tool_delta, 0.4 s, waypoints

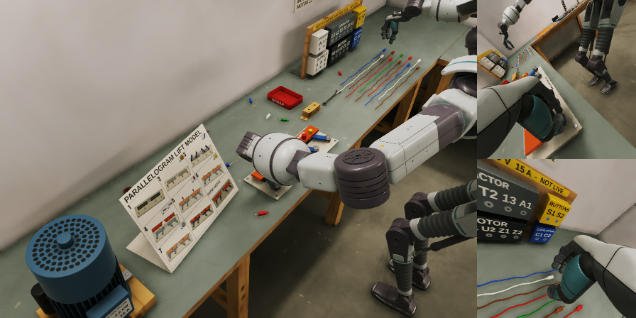R 837 931 2048, 0 100 0, -17 0 99, 38, tips 21 28 154, 34 87 154, 9 87 154. L 144 1032 1023, 0 100 1, -76 0 -65, 16, tips 23 -38 153, 33 -76 154, 8 -74 154. Base. Camera 1085, 0 67 74, 100 0 0

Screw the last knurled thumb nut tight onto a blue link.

R500500501500500500500t500500500i500500500m500501500 L500499501500501572485t501473491i498512496m500511496 B500500500
